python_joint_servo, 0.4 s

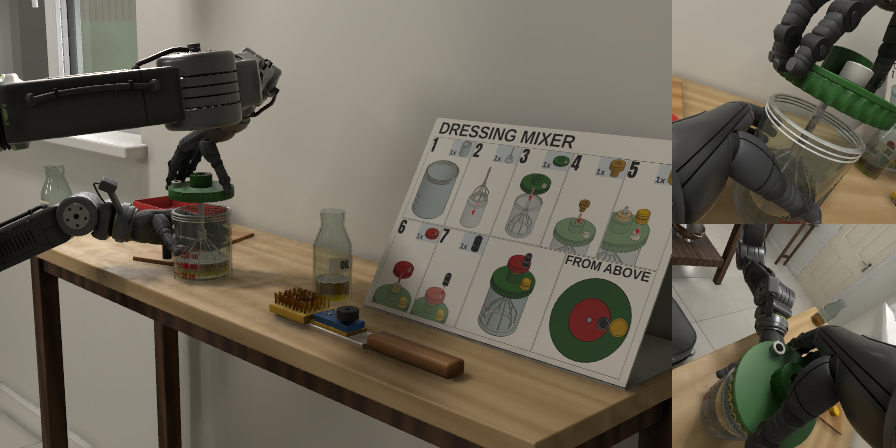R joints 97 28 -95 75 130 -74 -69, 532 -52 146, 1 0 -100, -34 94 0, 81, tips 13 -17 101, 18 93 103, 4 93 104, -10 90 103, -24 86 87. L joints 15 12 -31 108 24 -37 67, 536 -46 57, 21 -91 -37, -98 -18 -12, 81, tips 13 12 103, 18 -92 102, 3 -88 105, -10 -86 102, -23 -82 88. Torso joints 682. Base. Camera -256 -1255 394, 65 73 -21, 74 -67 1
right.servo_j([1.689, 0.494, -1.661, 1.311, 2.270, -1.290, -1.201])
right.gripper.move(0.081)
right.move_thumb(0.013, -0.017, 0.101)
right.move_index(0.018, 0.093, 0.103)
right.move_middle(0.004, 0.093, 0.104)
right.move_ring(-0.010, 0.090, 0.103)
right.move_little(-0.024, 0.086, 0.087)
left.servo_j([0.267, 0.203, -0.541, 1.881, 0.422, -0.642, 1.161])
left.gripper.move(0.081)
left.move_thumb(0.013, 0.012, 0.103)
left.move_index(0.018, -0.092, 0.102)
left.move_middle(0.003, -0.088, 0.105)
left.move_ring(-0.010, -0.086, 0.102)
left.move_little(-0.023, -0.082, 0.088)
torso.move(0.682)
base.move(0.000, 0.000, 0.000)

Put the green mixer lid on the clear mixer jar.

right.servo_j([1.650, 0.498, -1.697, 1.321, 2.260, -1.235, -1.233])
right.move_thumb(0.010, 0.000, 0.104)
right.move_index(0.016, 0.077, 0.107)
right.move_middle(0.005, 0.083, 0.105)
right.move_ring(-0.009, 0.080, 0.105)
left.servo_j([0.266, 0.202, -0.545, 1.874, 0.420, -0.639, 1.158])
left.gripper.move(0.075)
left.move_thumb(0.010, -0.028, 0.106)
left.move_index(0.017, -0.073, 0.107)
left.move_middle(0.004, -0.068, 0.105)
left.move_ring(-0.010, -0.080, 0.103)
torso.move(0.684)
base.move(0.000, 0.000, -0.001)
